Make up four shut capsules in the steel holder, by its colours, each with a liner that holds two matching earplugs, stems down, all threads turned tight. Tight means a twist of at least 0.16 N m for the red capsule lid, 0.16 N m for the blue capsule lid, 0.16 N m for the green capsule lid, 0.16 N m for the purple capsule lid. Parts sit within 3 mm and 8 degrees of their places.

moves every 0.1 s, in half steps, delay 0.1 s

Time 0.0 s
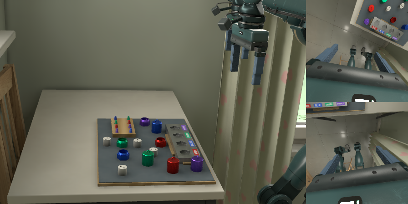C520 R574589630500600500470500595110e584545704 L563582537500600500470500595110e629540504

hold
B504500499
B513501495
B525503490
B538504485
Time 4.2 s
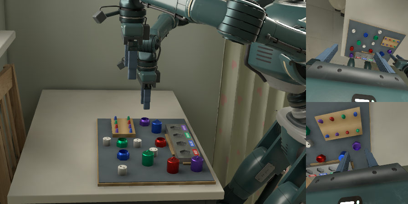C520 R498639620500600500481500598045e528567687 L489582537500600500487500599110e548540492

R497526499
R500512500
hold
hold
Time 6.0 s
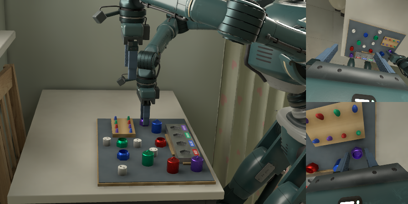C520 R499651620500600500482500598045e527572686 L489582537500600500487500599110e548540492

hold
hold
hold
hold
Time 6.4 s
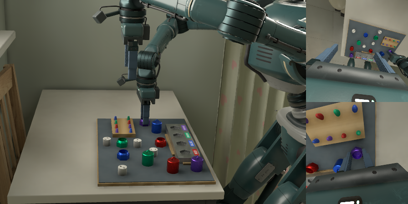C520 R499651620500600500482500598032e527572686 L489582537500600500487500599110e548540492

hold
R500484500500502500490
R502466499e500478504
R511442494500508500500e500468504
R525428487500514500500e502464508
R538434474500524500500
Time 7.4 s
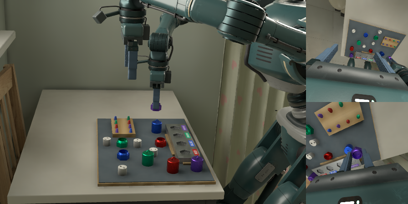C520 R509634613499600500506500600031e527564686 L489582537500600500487500599110e548540492

R559520463499538498500
R551534468500532500500
R538542474500526500500
R524538485500516500500
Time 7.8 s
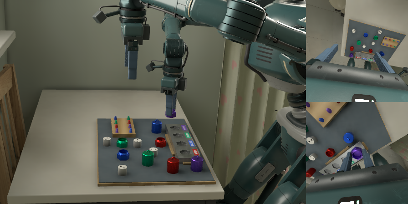C520 R521638606500600500532500595031e524568680 L489582537500600500487500599110e548539492

R511528494
R504514498498502501500
hold
hold
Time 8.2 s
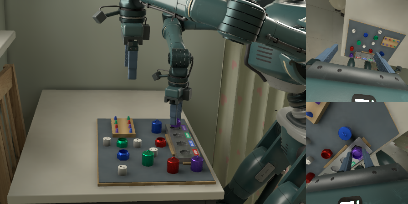C520 R524644603500600500539500592031e523572677 L489582537500600500487500599110e548539492

hold
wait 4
R498504501
R500508500
R500510500
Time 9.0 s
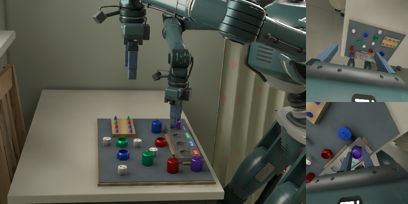C520 R524644604500600500539500592031e523572678 L489582537500600500487500599110e548539492

R500508500
R500508500
R500508500
R500510500
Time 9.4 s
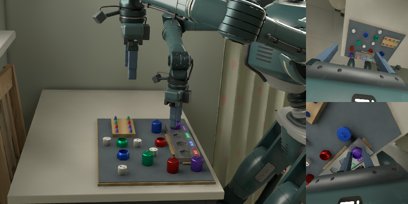C520 R524646604500600500539500592031e523573677 L489582537500600500487500599110e548539492

R500510500
hold
R500502500
hold
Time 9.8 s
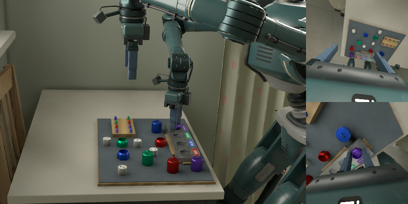C520 R524648604500600500539500592031e523574677 L489582537500600500487500599110e548539492

hold
R500500500502500499510 L499508503
R500498500502500499509 L498518505
R499486498 L499534510
R496468502 L498548513500500500460
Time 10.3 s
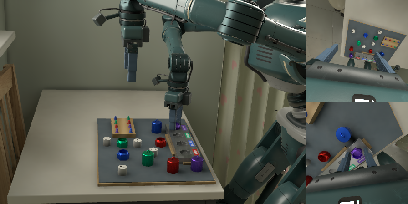C520 R524647604500600500539500592040e523573677 L488586538500600500487500599110e547541492

R484442509500498500500 L497558515500500500460
R469426519e507452526 L497560515500500500460
R450430530500496500500e511450533 L496560518500500500460
R433446539e516468537 L496560518500500500460
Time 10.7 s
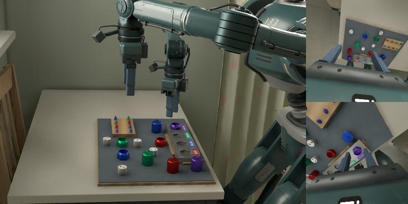C520 R518634607500600500537500593040e524565681 L488598541500600500487500599081e545546493

R422468545500496500500e517486534 L496560518500500500464
R419488547500496500500e515494528 L496562518
R419500547500496500500e513498523 L496562518
R420500549500496500500e510502518 L495560516
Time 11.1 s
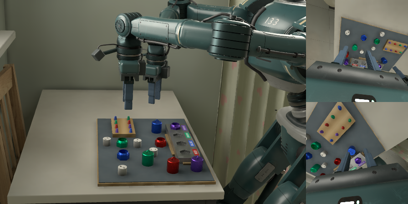C520 R502630617500600500535500594040e528563687 L487611545500600500487500599045e542552495

R418498550500496500500e505502509 L495558516
R420502549500496500500e502502504 L496560518
R422502545501496502500e500500500 L496562518
R433500539501496502500 L495560516
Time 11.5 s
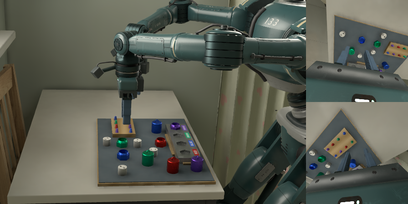C520 R485630627501600500532500595040e528563688 L486624549500600500487500599045e540558498

R449498528 L498560517
R468500517 L496560518
R484500509 L496560518
L497554515
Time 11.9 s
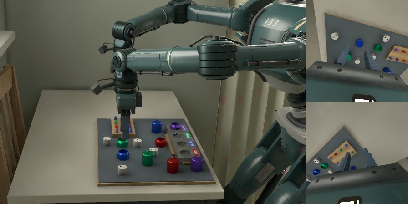C520 R478629631501600500531500595040e527564687 L485635552500600500487500599045e538563501

R500500500 L499540510
L498526505
L499512503
hold
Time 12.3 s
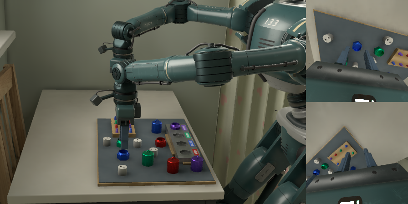C520 R477629631500600500531500595040e527564687 L485643554500600500487500599045e537568504

hold
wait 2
L500504500
L500510500
L500518500500502500500
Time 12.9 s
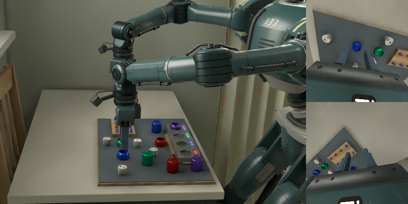C520 R477629631500600500531500595040e527564687 L485643554500600500487500599045e537568504

L499522498
L499526498
L498526501
L498520501
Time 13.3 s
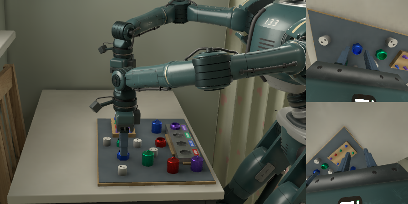C520 R477629631500600500531500595040e527564687 L484648553500600500487500599045e537571505

L500514500
hold
hold
hold
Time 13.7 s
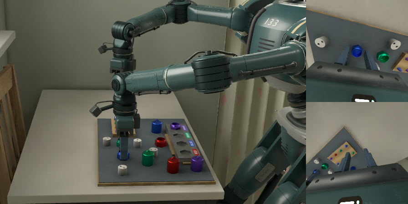C520 R477629631500600500531500595040e527564687 L484650553500600500488500599045e537572505

L500500500500500500480
hold
hold
hold
hold
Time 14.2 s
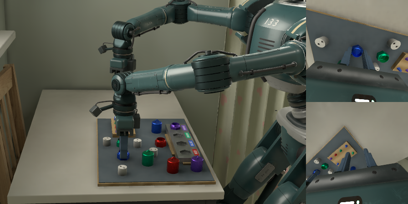C520 R477629631500600500531500595040e527564687 L484650553500600500488500599032e537572505

hold
L500500500500500500490
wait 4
L503486501
L508468502500498500500
L524444510500492500500
L543432520500484500500e506450478
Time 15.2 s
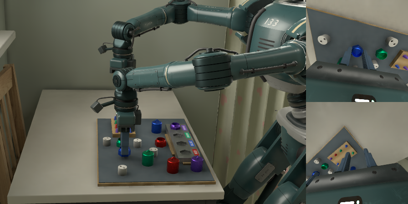C520 R477629631500600500531500595040e527564687 L486646554500600500486500599031e537571504

L564444529500478500500
L580466534502474499500
L588486536501470497500
L590496540501468497500
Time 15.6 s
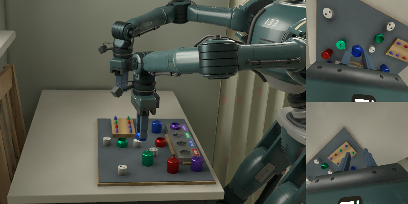C520 R477629631500600500531500595040e527564687 L500636560499600500470500596031e539562500

L588504541499470498500
L587508539500470500500
L585520538502472499500
L576532534502474499500
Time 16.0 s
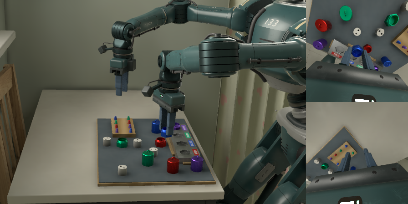C520 R477629631500600500531500595040e527564687 L520638569500600500448500586031e539562500

L556532524500482500500
L535524515500488500500
L515512507
hold
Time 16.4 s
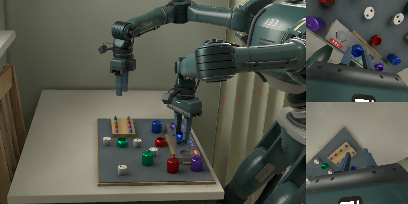C520 R477629631500600500531500595040e527564687 L528643573499600500440500580031e538565502

hold
L500500500
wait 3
L500502500
L500508500500498500500
L500510500
L500510500500498500500
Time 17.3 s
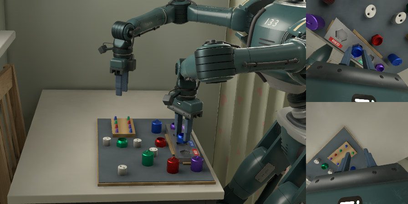C520 R477629631500600500531500595040e527564687 L528644573500600500440500580031e538566502

L500508500
L500508500
L500508500
L500510500
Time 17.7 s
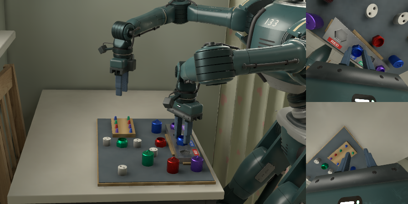C520 R477629631500600500531500595040e527564687 L528646573500600500439500579031e538567503

L500510500
L500506500
hold
hold
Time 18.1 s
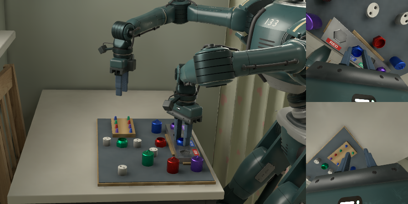C520 R477629631500600500531500595040e527564687 L528647573500600500439500579031e538568503

L500502500500500500510
L500502500500500500509
hold
hold
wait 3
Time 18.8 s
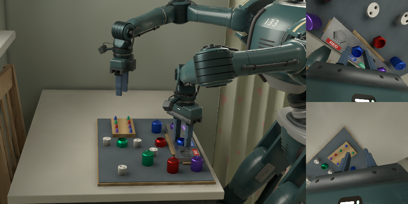C520 R477629631500600500531500595040e527564687 L528648573500600500439500579040e538568503

hold
L500492500
L500478500
L498468501
L496464500e499474498
L484470500500502500505e501476497
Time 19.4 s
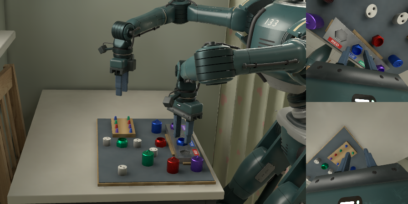C520 R477629631500600500531500595040e527564687 L528643573500600500439500579040e538565502

L464484501500506500500
L442498502500510500500
L422502504499514498500
L411502503500516500500
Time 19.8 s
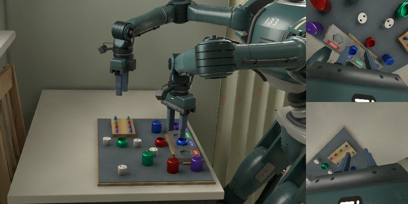C520 R477629631500600500531500595040e527563687 L521640573500600500442500582045e537563503

L406500504500516500500
L409500504500518500500
L406500504500518500500
L411506503501516502500
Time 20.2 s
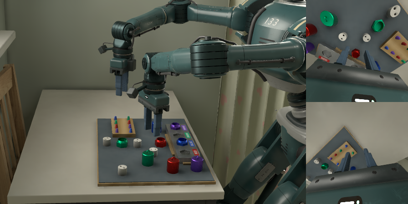C520 R477629631500600500531500595040e527563687 L503640574501600500452500588045e535565510

L415516503499514503500
L431522504499512503500
L453522501501508502500
L475516500501506502500
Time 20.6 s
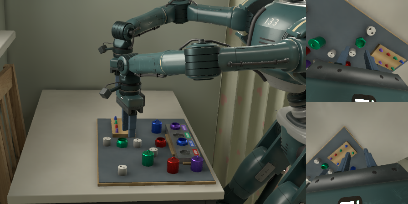C520 R477629631500600500531500595040e527563687 L486643575501600500462500592045e533569519

L488508500
hold
hold
hold
